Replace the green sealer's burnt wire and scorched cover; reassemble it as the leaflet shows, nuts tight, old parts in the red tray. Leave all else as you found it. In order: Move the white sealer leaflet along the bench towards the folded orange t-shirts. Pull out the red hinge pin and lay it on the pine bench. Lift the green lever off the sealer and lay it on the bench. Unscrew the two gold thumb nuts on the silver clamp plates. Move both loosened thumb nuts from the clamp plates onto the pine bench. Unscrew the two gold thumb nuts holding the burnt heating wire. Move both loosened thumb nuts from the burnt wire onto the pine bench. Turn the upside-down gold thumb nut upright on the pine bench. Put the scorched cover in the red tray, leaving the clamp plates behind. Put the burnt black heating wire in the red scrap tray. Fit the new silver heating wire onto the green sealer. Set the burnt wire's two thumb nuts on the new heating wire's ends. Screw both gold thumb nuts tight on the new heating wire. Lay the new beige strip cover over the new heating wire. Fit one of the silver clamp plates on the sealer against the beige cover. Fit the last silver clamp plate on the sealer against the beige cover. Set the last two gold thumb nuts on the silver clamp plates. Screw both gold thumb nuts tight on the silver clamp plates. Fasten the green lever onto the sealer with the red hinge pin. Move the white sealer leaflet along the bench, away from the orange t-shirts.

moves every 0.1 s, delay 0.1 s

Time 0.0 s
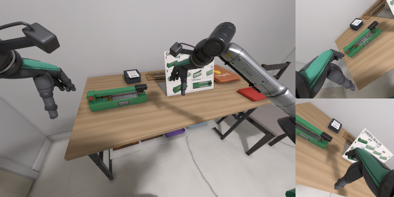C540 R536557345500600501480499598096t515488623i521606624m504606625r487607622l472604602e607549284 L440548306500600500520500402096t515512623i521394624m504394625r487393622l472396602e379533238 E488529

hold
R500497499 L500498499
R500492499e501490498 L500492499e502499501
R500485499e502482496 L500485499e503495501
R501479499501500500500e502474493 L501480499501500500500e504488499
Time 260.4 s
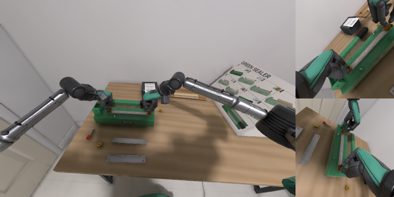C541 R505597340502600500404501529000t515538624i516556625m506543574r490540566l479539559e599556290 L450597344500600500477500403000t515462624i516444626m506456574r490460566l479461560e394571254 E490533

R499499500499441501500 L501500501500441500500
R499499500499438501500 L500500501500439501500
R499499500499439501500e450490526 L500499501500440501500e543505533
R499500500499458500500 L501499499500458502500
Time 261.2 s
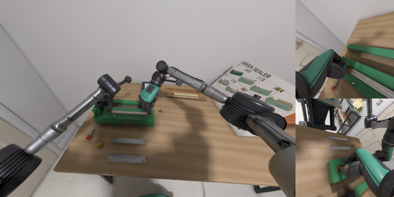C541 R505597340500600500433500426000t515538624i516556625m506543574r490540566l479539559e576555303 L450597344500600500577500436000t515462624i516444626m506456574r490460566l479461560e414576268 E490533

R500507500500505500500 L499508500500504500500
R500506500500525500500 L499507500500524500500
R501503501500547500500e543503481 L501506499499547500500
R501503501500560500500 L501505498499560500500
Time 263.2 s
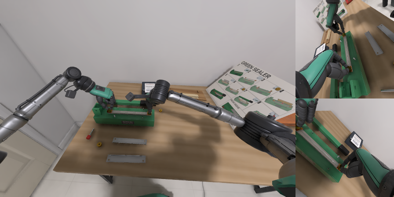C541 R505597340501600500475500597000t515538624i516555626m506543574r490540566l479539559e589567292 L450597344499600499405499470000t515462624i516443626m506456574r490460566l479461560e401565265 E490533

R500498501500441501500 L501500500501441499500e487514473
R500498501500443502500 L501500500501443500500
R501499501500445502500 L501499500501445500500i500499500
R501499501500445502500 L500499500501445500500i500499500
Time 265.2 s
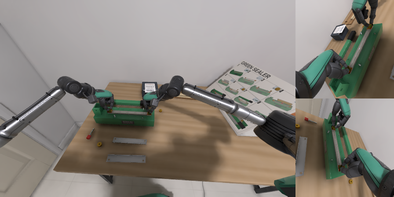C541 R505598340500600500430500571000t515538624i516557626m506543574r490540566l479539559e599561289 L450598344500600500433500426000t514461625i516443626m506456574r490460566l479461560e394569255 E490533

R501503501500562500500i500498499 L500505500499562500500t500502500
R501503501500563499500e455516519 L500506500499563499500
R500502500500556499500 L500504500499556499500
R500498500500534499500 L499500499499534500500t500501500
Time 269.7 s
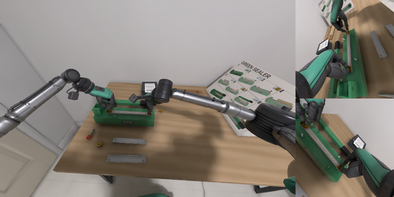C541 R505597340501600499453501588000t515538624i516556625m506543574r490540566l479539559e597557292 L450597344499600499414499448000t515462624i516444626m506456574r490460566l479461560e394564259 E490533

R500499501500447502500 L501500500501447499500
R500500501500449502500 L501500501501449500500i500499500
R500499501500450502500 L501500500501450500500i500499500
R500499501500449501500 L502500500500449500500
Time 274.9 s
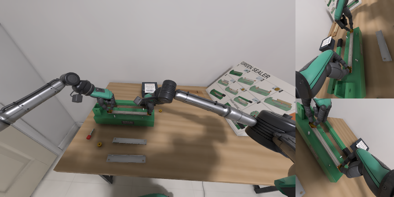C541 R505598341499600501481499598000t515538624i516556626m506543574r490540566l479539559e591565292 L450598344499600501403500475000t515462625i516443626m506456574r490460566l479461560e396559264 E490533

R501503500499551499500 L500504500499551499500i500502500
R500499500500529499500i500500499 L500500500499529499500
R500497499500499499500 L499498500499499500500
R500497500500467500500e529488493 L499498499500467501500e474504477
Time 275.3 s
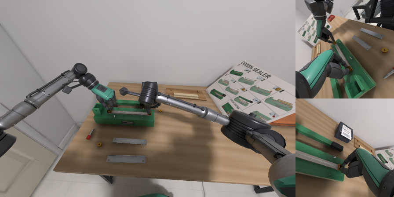C541 R505598340500600500526500597000t515538624i516556626m506543574r490540566l479539559e580569295 L450598344501600500402501520000t516462625i516444626m506456574r490460566l479461560e406557272 E490533

R501497499500448500500 L500498499500448501500
R501498499500442500500 L500499498501443500500
R500499499500443501500 L501499499501444499500i500502499
R500499500500446502500e524483490 L501500500501446499500i500501499
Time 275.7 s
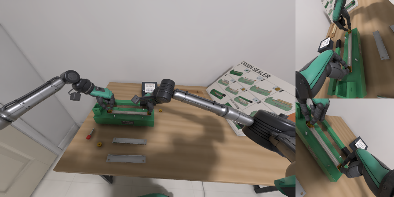C541 R505597340502600500456501590000t515538624i516556625m506543574r490540566l479539559e593563291 L450598344499600500412499452000t516462625i516445626m506456574r490460566l479461560e394559262 E490533

R500499501500448502500 L501500500501447499500
R501499501499448502500 L501500500501447499500i500499500
R500500501499447501500 L501499500500447500500e504502505
R500499501499444501500 L501499500500445500500
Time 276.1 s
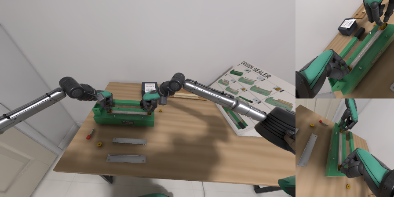C541 R505597340501600500406501535000t515538624i516556625m506543574r490540566l479539559e599558289 L450598344500600500470500404000t516462625i516445625m506456574r490460566l479461560e389559254 E490533

R499499501499441502500 L500500501500441500500
R499499500499439502500 L500501501500439501500
R499500500499438501500e451491526 L500500501500438501500e542510536
R499499499500451500500 L501499500500450501500
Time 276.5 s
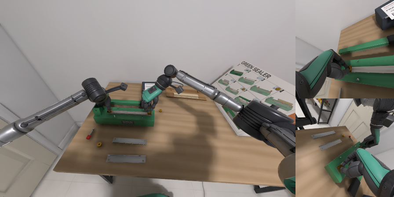C541 R505597340500600500412500453000t515538624i516556625m506543574r490540566l479539559e587559297 L450598344501600500551500414000t515463625i516445625m506456574r490460566l479461560e397563263 E490533

R500498499500474500500 L501499499499474501500
hold
R500500499 L500499499499499501500
hold
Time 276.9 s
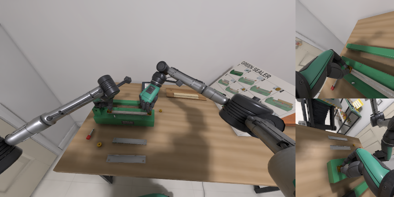C541 R505597340500600500432500426000t515538624i516556625m506543574r490540566l479539559e576556302 L450598344501600500577500436000t515463625i516445625m506456574r490460566l479461560e407565270 E490533

R500502500 L500502500
R500506500 L500506500
R500507500500513500500e513502495 L500507500500513500500
R500504500500537499500e534503486 L500507499499537500500i500498501
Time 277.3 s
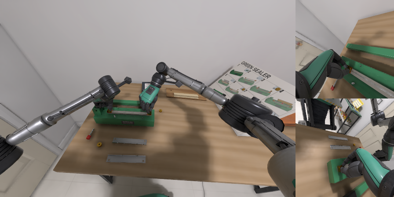C541 R505599340500600500431500428000t515537624i516555625m506543574r490540566l479539559e576557302 L450598344500600501576500435000t515463625i516446625m506456574r490460566l479461560e407565270 E490533

R501503501500555499500e548504478 L500507498498555500500
R501503501500562500500 L501507498499562500500i499497501
R501503501500561501500 L501507498499561500500i499497501
R501503501500556501500 L500507498499557500500i499497501e478487478
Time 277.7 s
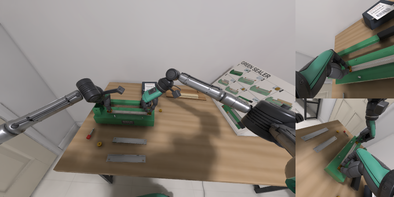C541 R505598341501600500400501495000t515538624i516556625m506543574r490540566l479539559e592557296 L450598344500600501511501401000t515463625i516445625m506456574r490460566l479461560e394561261 E490533

R501503500500553500500e517507484 L499507499499553499500e486485488
R500503500500552500500e502526486 L499507500499552499500i499497501
R500503501500552500500i500499500e492531491 L499507500499552500500
R501503501500554500500 L499507500499553500500i499496501
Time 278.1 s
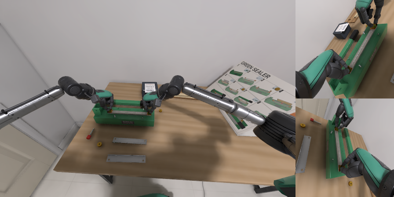C541 R505598341500600500424500565000t515538624i516557626m506543574r490540566l479539559e599561289 L450598344500600501439500421000t515463625i516445625m506456574r490460566l479461560e388556255 E490533

R501503501500556499500 L499507500499555500500
R501503501500558499500i500498500e465514515 L500507500499558500500
R501503501500561499500i500497500 L500507499499561500500
R501501501500549499500e459509516 L500505499499549500500
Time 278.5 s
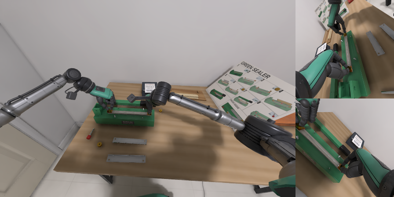C541 R505598341499600500493500600000t515538624i516557626m506543574r490540566l479539559e589569291 L450598344500600501401500488000t515463625i516445626m506456574r490460566l479461560e396557265 E490533

R500497500500526499500i500497499 L500501499499526500500i499496501
R501496499500495499500 L500499499499495501500
R500496499499464499500e528495489 L500499499499465501500
R501498499500446499500i500501500e542490483 L500499498500446501500i500500499
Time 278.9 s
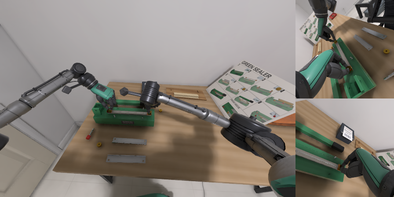C541 R505597340499600500514500599000t515538624i516554625m506543574r490540566l479539559e580571294 L450598343500600500400500509000t515463625i516442626m506456574r490460566l479461560e404555271 E490533

R501498499500442500500i500502500 L500499498501442500500i500502499
R501499499500444501500 L501499499501444499500
R500499501500446502500 L501499500501446499500i500502500
R500499501500447502500 L502500500500448500500e495513485
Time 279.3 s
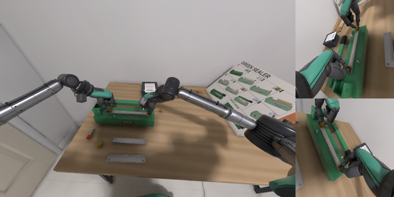C541 R505597340502600500438501579000t515538624i516555625m506543574r490540566l479539559e595566289 L450597344500600500425499434000t515462625i516443626m506456574r490460566l479461560e390556258 E490533

R501499501500446502500 L501500500501447500500e507527494
R501499501500445502500 L500500500501445500500
R500499501499442501500 L500500501501442500500
R499499501499440501500 L500500501500439501500
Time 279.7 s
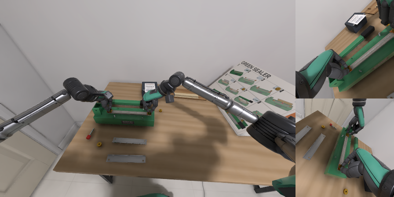C541 R505597340501600500400501502000t515538624i516556625m506543574r490540566l479539559e593563292 L450597344501600500503500400000t515462625i516444626m506456574r490460566l479461560e393564257 E490533

R499499501499438501500 L500500501500438501500
R499499500499438501500 L500500501500438501500
R499501499499455501500 L500502499499455501500
R499505499500480500500 L500506498499480502500
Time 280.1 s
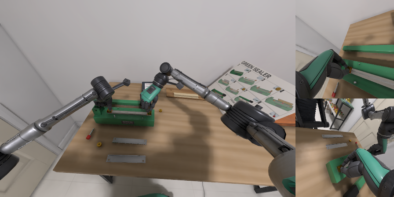C541 R505598340500600500429500430000t515538624i516556625m506543574r490540566l479539559e576561300 L450598344502600501574499433000t515462625i516444626m506456574r490460566l479461560e408570268 E490533

R500506499500512499500 L500506499499512502500
R501503499500541499500e535507484 L501505499499541501500
R501503500500557499500 L500505498499558500500
R501503501500562500500 L500505498499563500500t499500500i500499500
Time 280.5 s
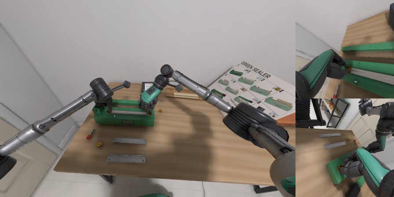C541 R505599341501600500410501457000t514538624i516556625m506543574r490540566l479539559e581563299 L450598344500600501549501413000t516462625i516444626m506456574r490460566l479461560e404569265 E490533

R500503501500560501500i499501501 L500505499499560500500
R501503501500556501500e531494482 L500505499499556500500
R501503501500554500500 L500505499499554500500
R501503500500553500500 L499505500499553500500
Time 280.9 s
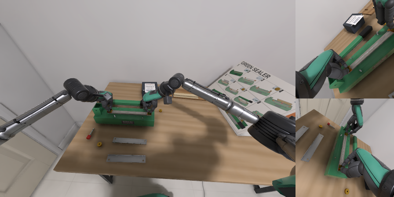C541 R505598341500600500407500537000t515538624i516556626m506543574r490540566l479539559e597563290 L450598344499600500468500405000t515462624i516443625m506456574r490460566l479461560e392564255 E490533

R501503500500554500500 L499505500499554499500i500501500
R501503501500557500500 L499505500499557499500
R500504501500559499500i500499499 L499505500500559500500
R500503501500561499500i500498499 L499505500500561500500
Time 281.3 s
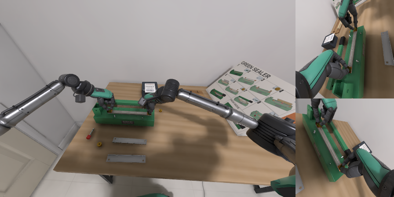C541 R505598341499600500460500592000t515538624i516557626m506543574r490540566l479539559e596565289 L450598344500600500411500455000t515462624i516444625m506456574r490460566l479461560e393562259 E490533

R500503501500560499500e452515517 L499505500499559500500
R500499500500541499500 L500502500499541499500
R500496499500515499500 L500498500499515500500t499501500
R501496499500482499500i500498500 L499497499500482501500
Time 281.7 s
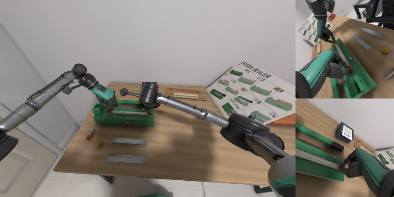C541 R505598340499600500526500597000t515538624i516557626m506543574r490540566l479539559e580571294 L450598344501600500402501520000t515462624i516444625m506456574r490460566l479461560e406559272 E490533

R500496500500455500500 L500498499500456501500t500501500
R500498499500442500500i500499500 L500499498500443500500
R500499499500440501500i500501500 L501499499501440499500t501500500e467503463
R501499500500442501500i500501500 L501499500501442499500e476502470
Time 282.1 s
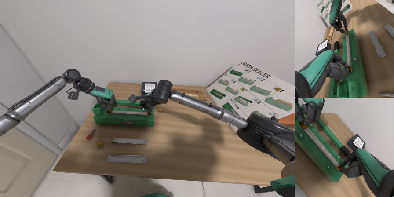C541 R505597340501600500465501594000t515538624i516555626m506543574r490540566l479539559e591567291 L450598344499600499408499460000t515463624i516444626m506456574r490460566l479461560e397562263 E490533

R501499501500444502500e520481495 L501499500501445499500t500499500e491513479
R501499501500446502500 L501499500501447499500
R501498501500446502500 L501500500501446500500
R499498500499445502500 L501500500501445501500
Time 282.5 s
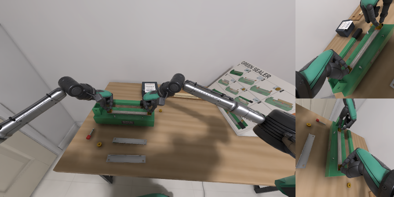C541 R505598340502600500409501541000t515538624i516556626m506543574r490540566l479539559e599560289 L450597344500600500464500407000t515462624i516444626m506456574r490460566l479461560e392566254 E490533

R499499501499442501500 L501500500500442500500
R499500501499439501500 L500500501500439500500
R499499500499438501500 L500500501500438501500
R499500499499445501500 L501500500500445502500
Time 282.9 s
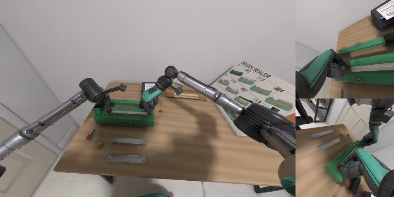C541 R505598340501600500409501459000t515538624i516556626m506543574r490540566l479539559e588561296 L450598344502600500546499411000t515462624i516444626m506456574r490460566l479461560e400571260 E490533

R499503499500467500500 L501504499500467502500
R500506499500495500500e496498502 L501506499499496501500
R500504499500528499500e525503490 L500505499499528501500
R501503500500551499500e543506480 L500505499499551501500
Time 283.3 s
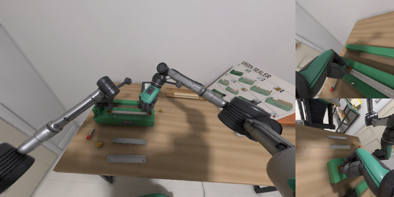C541 R505599340500600500427500432000t515538624i516555625m506543574r490540566l479539559e576559301 L450599344501600501572500430000t515462624i516444625m506456574r490460566l479461560e411574267 E490533

R501503500500561500500 L500505498499561501500
R501503501500561500500 L500505499498561500500t500501500i500499500
R500503501500557500500 L500505499499557500500t499501500
R500503501500553501500e524494486 L500505499499553500500
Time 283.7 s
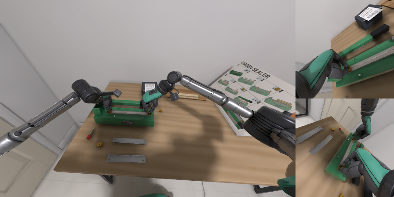C541 R505599341501600500400501509000t515538624i516556626m506543574r490540566l479539559e593561293 L450599344500600500497500400000t516462624i516444625m506456574r490460566l479461560e396570257 E490533

R501503500500551501500 L499505499499551500500
R501503500500551500500 L499505500499552499500
R501503500500553500500 L499505500499553499500
R500503501500557500500 L499505500499556500500
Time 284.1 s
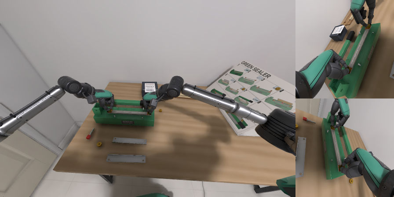C541 R505598340500600500439500579000t515538624i516557626m506543574r490540566l479539559e598560289 L450598344500600500424500435000t515462624i516444625m506456574r490460566l479461560e393565257 E490533

R500503501500560499500e467514515 L499505500499559500500t499501501i500500501
R500503501500562499500 L499505500499562499500
R501503500500555499500 L500505500499556499500
R500503500500533499500i500499499 L500505500499534500500t499501500
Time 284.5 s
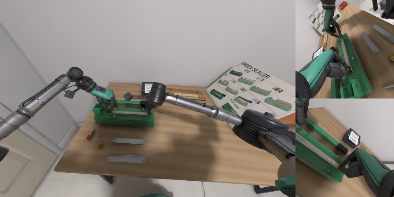C541 R505599341499600501508500600000t515538624i516557626m506543574r490540566l479539559e587565294 L450599344500600500400500503000t515462625i516445626m506456574r490460566l479461560e402563267 E490533

hold
R500502499500503499500 L500505499500502500500
R500502499 Li500499500
Ri499498500 L499505500
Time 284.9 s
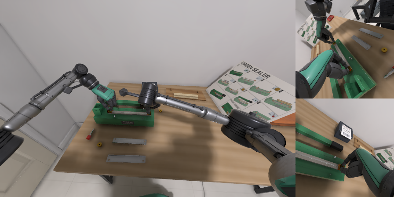C541 R505599341500600501527499596000t515538624i516557625m506543574r490540566l479539559e580568296 L450599344501600500402500521000t515463625i516445626m506456574r490460566l479461560e408560273 E490533

R500502500499500500500i499497500 Lt500500499i500498500
R500501500 L500503500
R501499500 L499500500
R501496500500493500500 L499497500500494500500
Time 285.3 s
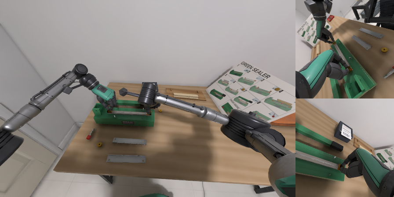C541 R505599341500600500527500596000t515538624i516556626m506543574r490540566l479539559e580568296 L450599344501600500402500521000t515463624i516444625m506456574r490460566l479461560e408560273 E490533

R500493500500471500500e527488494 L499494499500471500500e475505480
R500491499500450501500e542482488 L500491499500450500500e463507466
R501490498500441501500i500501500e545481483 L501490498500441500500i500501500e463505462
R501490499500441501500e536482484 L501490499501441500500t500499501
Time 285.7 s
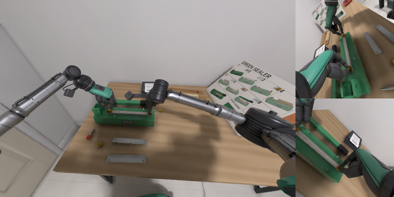C541 R505596340501600500479500598000t515538624i516555626m506543574r490540566l479539559e589564294 L450596344499600500404499474000t515463624i516443626m506456574r490460566l479461560e400562265 E490533

R500492500500443501500e525482489 L501492500501444499500e481503474
R500493501500445502500e514485495 L501494500501446499500e491505484
R500495502499446502500 L501496500501446499500
R500496502499446502500 L501497500501446500500
